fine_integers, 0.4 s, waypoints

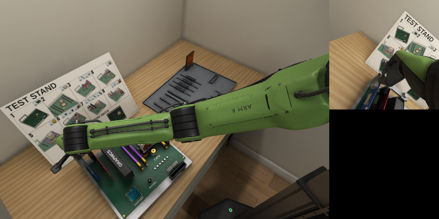R 558 -516 112, 0 0 -100, 48 -87 0, 6, tips 17 32 125, 15 60 126, 6 45 70, -10 41 63. Base. Camera 390 -117 730, -25 -57 -78, -91 41 0
55756,-51637,11234,30382,7854,64,596,1681,3166,12499,1550,6023,12552,626,4501,6956,-989,4129,6293,0,0,0

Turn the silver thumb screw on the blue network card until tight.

55751,-51648,11220,30399,7861,64,89,282,3660,12500,2840,5725,12556,623,4490,6869,-987,4128,6303,-4,-3,-2
